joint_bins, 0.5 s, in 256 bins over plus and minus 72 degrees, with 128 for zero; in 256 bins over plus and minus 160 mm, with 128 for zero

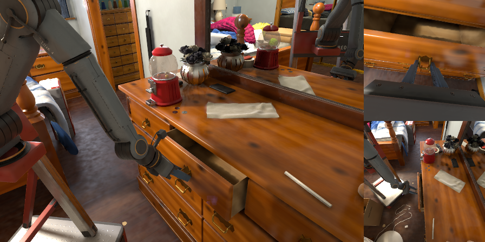R joints 0 33 127 111 29 -150, 660 129 711, 47 46 -76, 70 -71 0, 41. Torso joints 486. Camera 785 -546 1328, -15 86 -49, 99 15 -4

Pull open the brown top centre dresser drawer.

145 122 144 124 136 114 61 128
